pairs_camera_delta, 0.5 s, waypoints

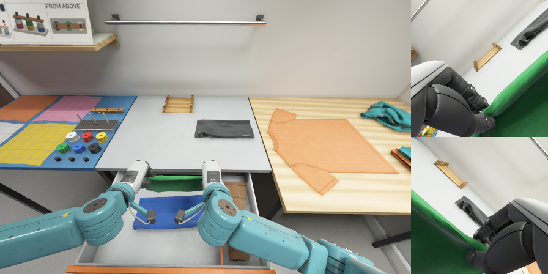R 12 135 531, 0 36 93, 1 -93 36, 0, tips 16 42 122, 21 57 124, 4 58 124. L -190 135 533, 0 36 93, -1 93 -36, 0, tips 15 -37 125, 21 -52 126, 4 -51 126. Base. Head 0 45. Camera 1292, 0 -71 -71

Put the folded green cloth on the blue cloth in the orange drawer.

R: position x=-33 y=+20 z=+26 rotation rx=+0.0 ry=-0.1 rz=+0.0 grip=-1 thumb thumb_x=+0 thumb_y=+9 thumb_z=-3 index index_x=+0 index_y=-7 index_z=-2 middle middle_x=+0 middle_y=-3 middle_z=-1 | L: position x=-33 y=+19 z=+26 thumb thumb_x=+1 thumb_y=-21 thumb_z=-8 index index_x=-2 index_y=+13 index_z=-5 middle middle_x=+1 middle_y=+6 middle_z=-3 | base forward=+0 left=+0 turn_left=+0.0 | head pan=+0.1 tilt=+0.0
